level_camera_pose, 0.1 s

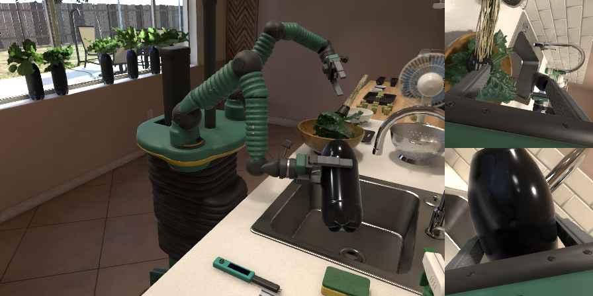R 366 451 882, 98 -1 -20, -12 -83 -55, 102. L 526 308 1455, 11 52 -85, -17 -83 -53, 96. Base. Camera 588, 0 39 92, 100 -1 0
R592613471598499480488417445102 L632577614511552415483417447096 B500500500

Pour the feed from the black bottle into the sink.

R591616470598500480491409459093 L631577614511552415483417447096
